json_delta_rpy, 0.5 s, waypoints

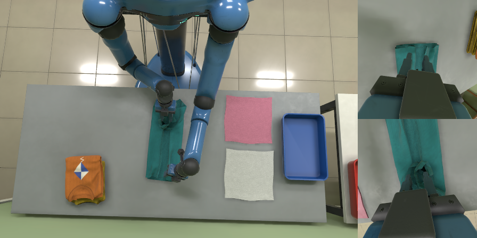R 363 -4 91, 43 3 -90, -7 -100 -7, 32. L 645 21 75, 19 -41 -89, -24 -90 37, 31. Base. Camera 600 58 1452, -17 0 -99, -3 100 1

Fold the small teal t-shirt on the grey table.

{"right": {"position": {"x": 6.0, "y": -10.7, "z": 11.8}, "rotation": {"roll": 1.0, "pitch": -1.5, "yaw": 0.5}}, "left": {"position": {"x": -2.2, "y": 12.0, "z": 11.5}, "rotation": {"roll": 5.4, "pitch": -0.6, "yaw": -2.7}}, "base": {"forward": 0.0, "left": -0.1, "turn_left": 0.0}}
